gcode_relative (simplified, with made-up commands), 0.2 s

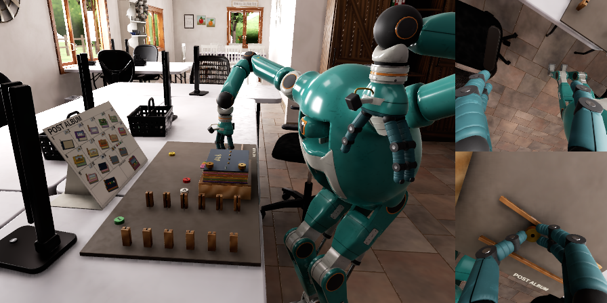R 336 -360 782, 0 1 -100, 25 -97 -1, 14, tips 0 -15 145, 12 16 146, -12 16 146. L 319 423 1053, 0 0 -100, 0 -100 0, 126, tips 0 75 145, 12 -74 147, -12 -74 147. Base. Camera 776 847 1275, -33 -88 -35, -94 35 1

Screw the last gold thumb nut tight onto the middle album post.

T1 G91 G1 X1.7 Y8.3 Z18.1 A0.0 B0.0 C3.6 S0.0
